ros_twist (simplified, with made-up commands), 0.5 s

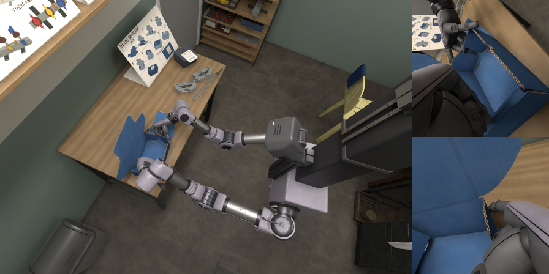R 701 -47 878, -12 80 -58, 96 -5 -26, 96, tips 26 -31 114, 29 135 106, 5 40 64, -11 38 58, -27 36 54. L 697 146 924, 41 17 -90, -13 98 12, 0, tips 21 -44 81, 20 -45 124, 5 -44 74, -11 -40 66, -27 -38 59. Base. Camera 429 355 1940, 3 -43 -90, -96 -27 10

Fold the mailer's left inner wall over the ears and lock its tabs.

right_twist: {linear: {x: 0.000, y: 0.000, z: 0.000}, angular: {x: 0.00, y: 0.00, z: 0.00}}
right_gripper: {position: 0.096}
right_thumb: {thumb_x: -0.002, thumb_y: -0.005, thumb_z: -0.004}
right_index: {index_x: 0.000, index_y: 0.000, index_z: 0.000}
right_middle: {middle_x: 0.000, middle_y: 0.000, middle_z: 0.000}
right_ring: {ring_x: 0.000, ring_y: 0.000, ring_z: 0.000}
right_little: {little_x: 0.000, little_y: 0.000, little_z: 0.000}
left_twist: {linear: {x: -0.001, y: -0.001, z: -0.018}, angular: {x: 0.00, y: 0.00, z: 0.00}}
left_gripper: {position: 0.000}
left_thumb: {thumb_x: 0.000, thumb_y: 0.000, thumb_z: 0.000}
left_index: {index_x: 0.000, index_y: 0.000, index_z: 0.000}
left_middle: {middle_x: 0.000, middle_y: 0.000, middle_z: 0.000}
left_ring: {ring_x: 0.000, ring_y: 0.000, ring_z: 0.000}
left_little: {little_x: 0.000, little_y: 0.000, little_z: 0.000}
cmd_vel: {linear: {x: 0.000, y: 0.000}, angular: {z: 0.000}}
